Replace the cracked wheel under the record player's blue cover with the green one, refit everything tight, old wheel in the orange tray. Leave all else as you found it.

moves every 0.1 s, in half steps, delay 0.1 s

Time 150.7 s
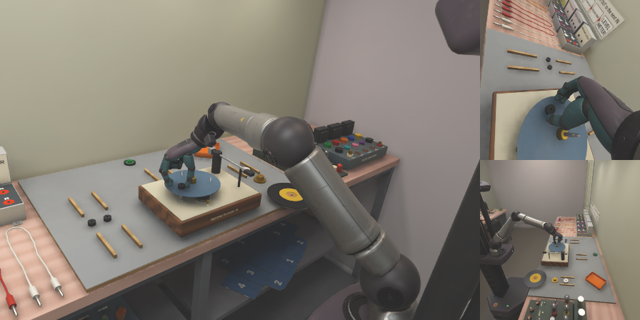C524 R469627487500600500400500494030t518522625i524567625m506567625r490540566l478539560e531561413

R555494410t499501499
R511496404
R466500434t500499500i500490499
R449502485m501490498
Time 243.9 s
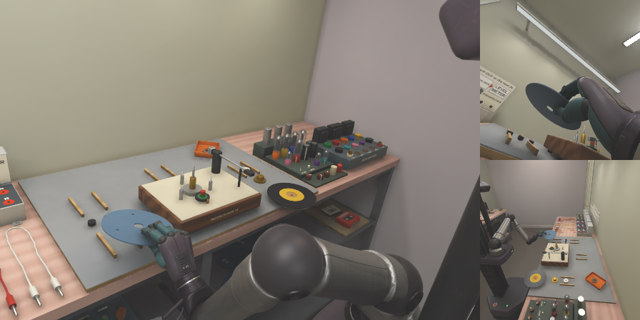C524 R462628424431507572495400505000t516540624i524555625m506552623r490543556l478542551e527578349

R533402564501490502500
R539424587500490500500
R546452608500490500500
R548472616501490502500
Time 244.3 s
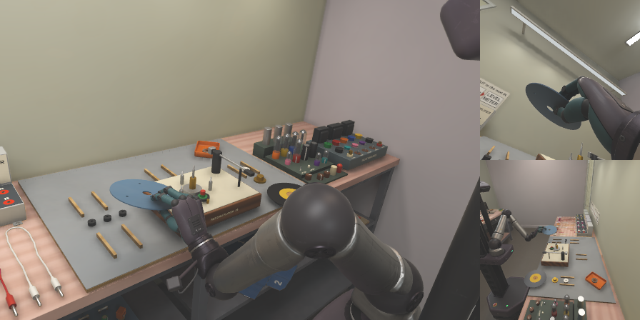C524 R466611433427507568495400505000t516540624i524555625m506552623r490543556l478542551e535565355

R550484620501488502500
R549490621501488502500e451522572
R550492620500490500500e453526578
R549492621500490500500e454530585
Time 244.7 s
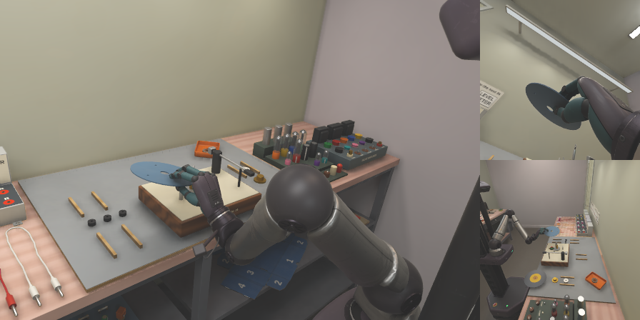C524 R473607453423507563495400504000t516540624i524555625m506552623r490543556l478542551e529565367

R550492620498490501500i498492497m500498499r500500499e457530596
R550492620498490501500
R547498606500492500500
R543504592501494502500
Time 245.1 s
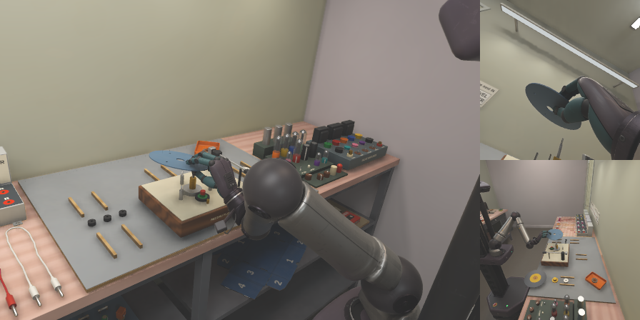C524 R481606474419507558494400504000t516540624i523555625m506552623r490544556l478542551e521570383

R538514567501494502500
R534522550
R524518529500496500500
hold
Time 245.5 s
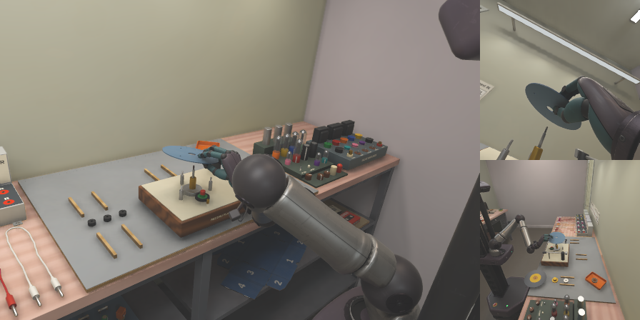C524 R487608487417507555494400504000t516540624i523555625m506552623r490544555l478542551e518575397

hold
hold
hold
hold
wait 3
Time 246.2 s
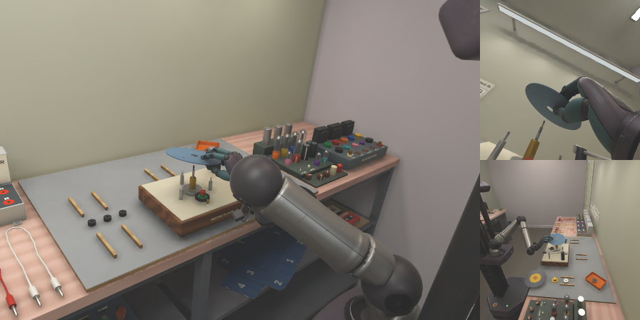C524 R489610489416507554494400504000t516540624i523555625m506552623r490544555l478542551e517577399

R502508499509500495500
R502520499518500490500
R502530499525500487500
R502532499528500487500t499514494e472558513
R502534499522500489500
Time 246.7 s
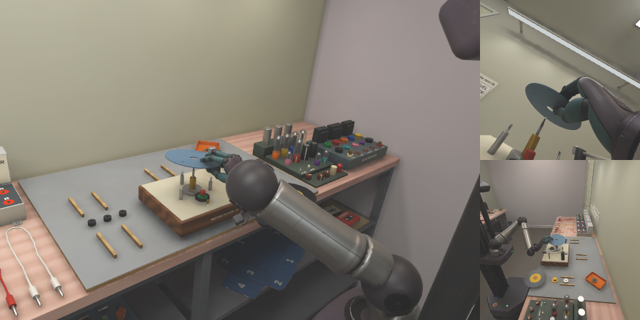C524 R488612489416507554489401496000t516540624i523555625m506552623r490544555l478542551e515581401

R502538499516500492500
R502540499
R504544499504500499500
R503546500
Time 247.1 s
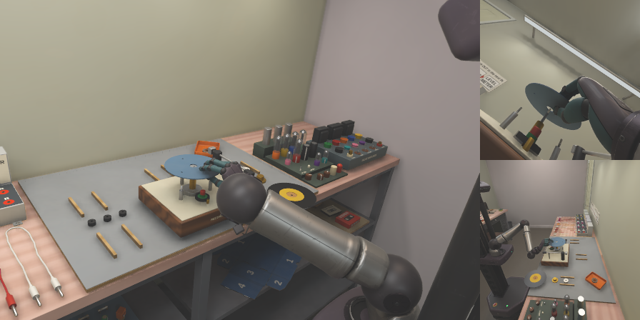C524 R488619488417506555483403485000t516540624i523555625m506552623r490544555l478542551e511589403

R503544500
R503530500
hold
hold
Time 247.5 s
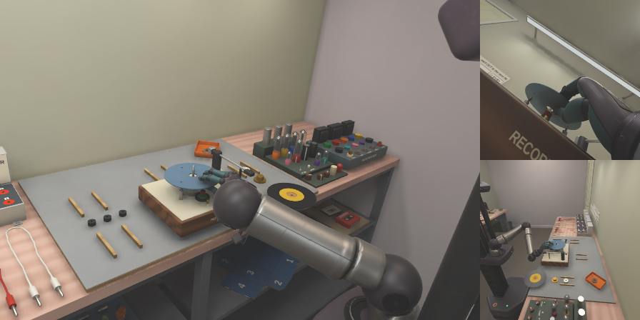C524 R488627488417505555484403484000t516540624i523555625m506552623r490544555l478542551e510595406

Rm500499500
hold
hold
hold
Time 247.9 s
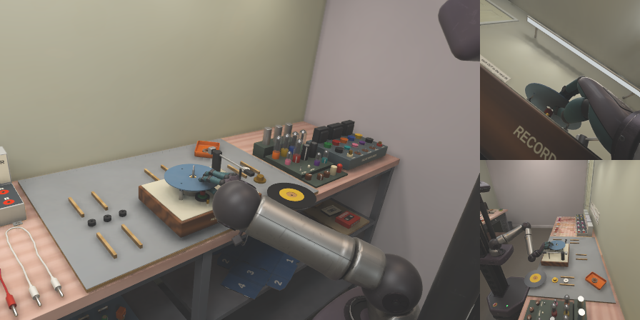C524 R488627488417505555483403484000t516540624i523555625m506552624r490544555l478542551e510595406

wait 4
R503502500
R503506500498502501500
R503510500
R502512499
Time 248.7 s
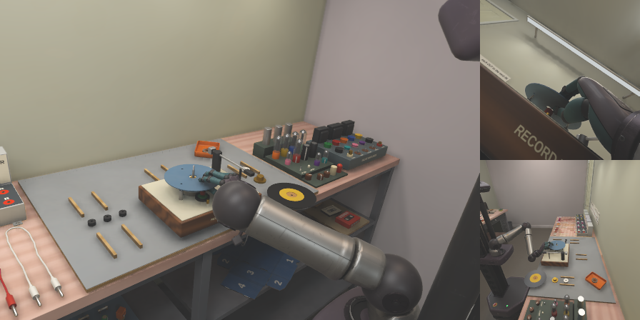C524 R488628488417505555483403485000t516540624i523555625m506552624r490544555l478542551e510595407

R502512499
R503510500
R503508500
hold
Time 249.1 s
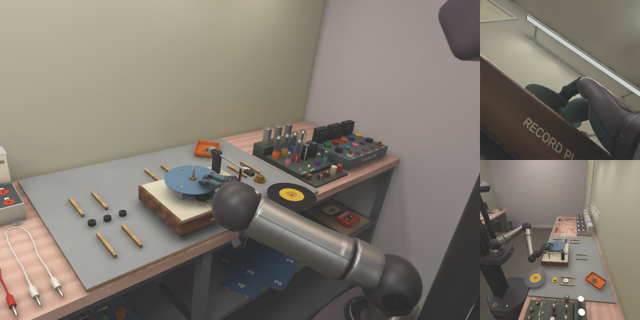C524 R488630488417505556484402485000t516540624i523554625m506552624r490544555l478542551e510596407

hold
hold
hold
hold
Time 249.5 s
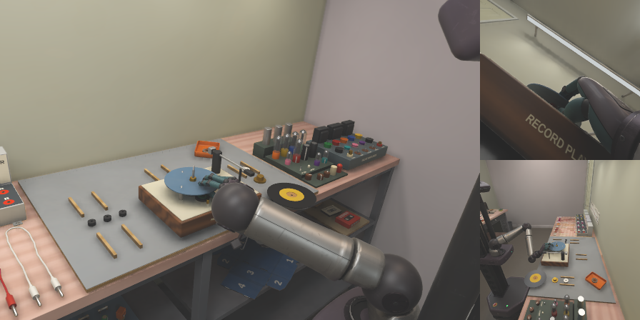C524 R488630489417505556484402485000t516540624i523554625m506552624r490544555l478542551e510597407

hold
Rt498513495i499492496
hold
R502498499500500500500
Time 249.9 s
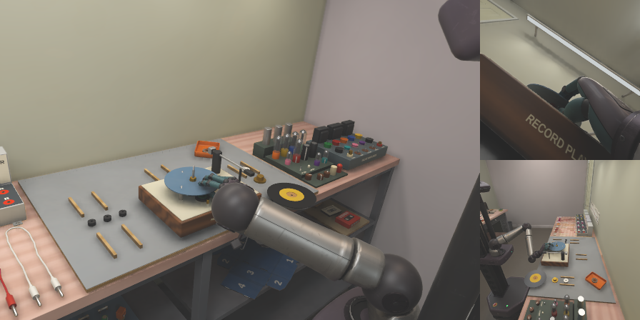C524 R488630489417506556484402485000t516540624i523554624m506552624r490544555l478542551e510597407

R502498499495504491500
R499498498487506482500
R499494498483508473500e501468452
R497494500481508471500t499511496i498494498
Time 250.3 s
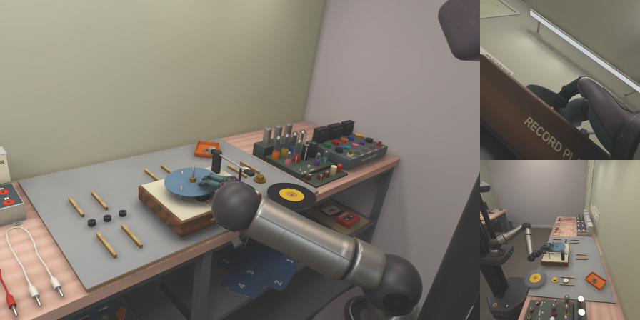C524 R488631489419513557477403490000t515540624i524554624m506552624r490544555l478542551e510595405

R498494501485508476500t500504499i499498500m500499500
R501496502489506483500t500499500i500501500m500501500
R501498502492504491500t500497500i501503500m500503500
R501498502t500496500i501505500m500505500
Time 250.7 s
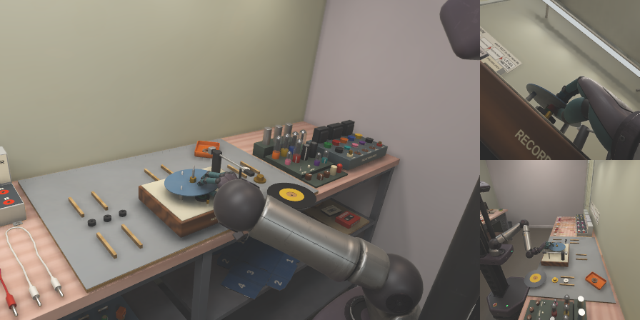C524 R488631489424529559464407499001t515538624i523555624m506553624r490543555l478542551e510590398

R503496500t500487500i501514501m500514501r500499502l500499501
R503492500t500486500i500511501m500513501r500498506l501498505
R503492500t500487499r500498504l500498504
R504492499t500494500m500504500r500499506l501498504
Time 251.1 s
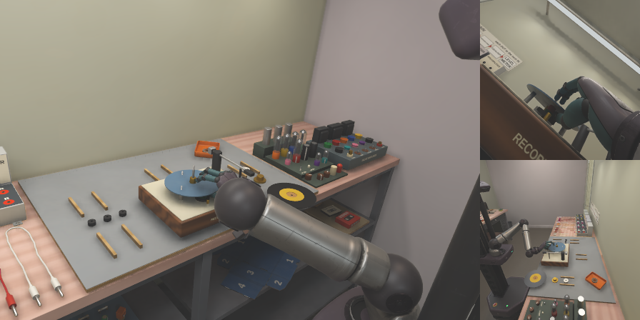C524 R488630489425530559463407500026t515526624i524568625m506566625r490542559l479540554e511588397

R521496491497498503500i500501500r500499505l500499504
R540498479493496504500r500499505
R557498471491494505500r500500502l500500503
R562496469488492505500t500501500r500500501
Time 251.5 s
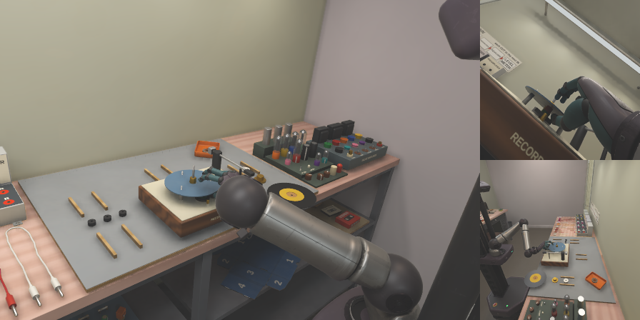C524 R491629487424531557464407502031t515522624i524569625m506569625r490540565l478539558e511587397

R564498467488492505500t500502500
R560496468488494505500t500500501i500502500m500502500e506492513
R529482463484512500500e516458445
R492464460478534495500t500499500
